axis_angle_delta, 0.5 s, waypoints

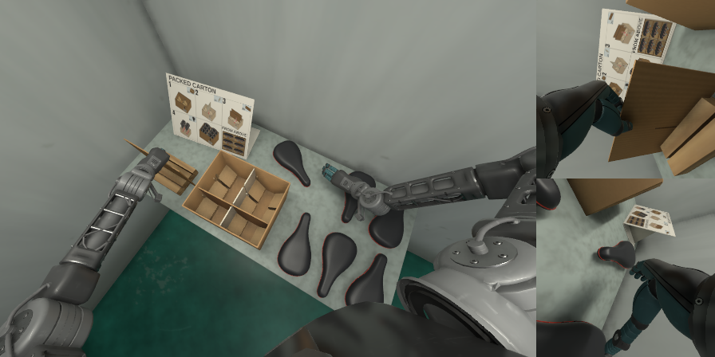R 329 -451 122, 31 -54 -78, 87 50 0, 96, tips 15 -26 115, 21 120 115, 4 120 117, -13 121 113. L 746 163 192, 64 23 -73, -43 90 -10, 0, tips 14 -39 124, 21 -54 126, 3 -54 126, -10 -40 66. Base. Head -30 68. Camera 209 -29 896, 32 -19 -93, -50 -86 0

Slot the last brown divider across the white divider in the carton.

right position: 0.0 0.0 0.0; thumb: 0.0 -0.1 0.0; index: 0.0 0.0 0.1; middle: 0.0 0.0 0.0; ring: 0.0 0.0 0.0
left position: -1.8 -0.5 14.3; rotation: 0.78 -0.62 0.01 0.6; gripper: 0.0; thumb: -0.1 -0.6 -0.2; index: 0.0 0.2 -0.1; middle: 0.0 0.3 -0.2; ring: 0.0 0.0 -0.1
head: -0.2 0.0
